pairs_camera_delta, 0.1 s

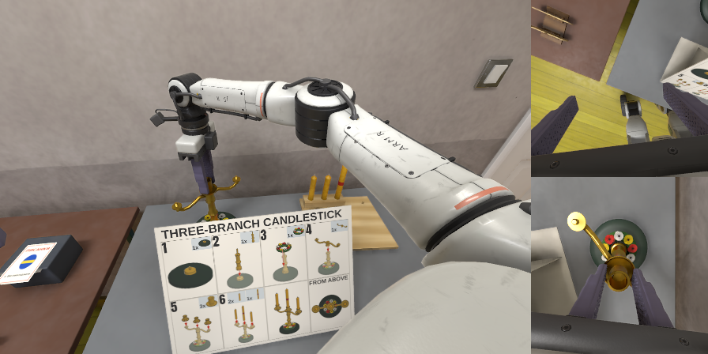R -166 20 628, 0 80 60, 15 -60 79, 38. L -380 96 228, 0 80 60, 79 -37 49, 128. Base. Head -38 37. Camera 598, 0 -80 -60

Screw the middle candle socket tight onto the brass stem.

R: position x=+0 y=+1 z=+0 rotation rx=-0.5 ry=-20.8 rz=-15.6 | L: position x=+0 y=+0 z=+0 | base forward=+0 left=+0 turn_left=+0.0 | head pan=+0.1 tilt=+0.0
